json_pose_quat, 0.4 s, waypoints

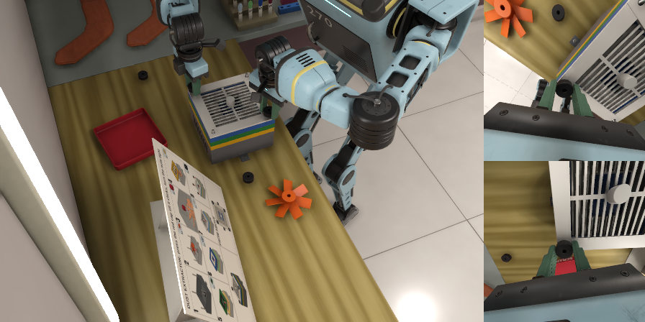R 479 -167 143, 0 -1 -100, 16 99 0, 30. L 379 39 143, 0 -1 -100, 13 -99 1, 30. Base. Camera 1068 719 1240, -39 -44 -81, -76 65 0
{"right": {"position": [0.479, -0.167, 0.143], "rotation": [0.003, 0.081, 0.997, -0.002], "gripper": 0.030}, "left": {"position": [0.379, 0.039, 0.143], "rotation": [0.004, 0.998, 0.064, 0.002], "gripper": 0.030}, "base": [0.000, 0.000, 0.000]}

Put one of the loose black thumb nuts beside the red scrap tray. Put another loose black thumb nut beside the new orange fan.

{"right": {"position": [0.479, -0.167, 0.146], "rotation": [0.000, -0.376, 0.927, -0.004], "gripper": 0.000}, "left": {"position": [0.380, 0.039, 0.146], "rotation": [0.002, 0.861, 0.508, -0.003], "gripper": 0.000}}
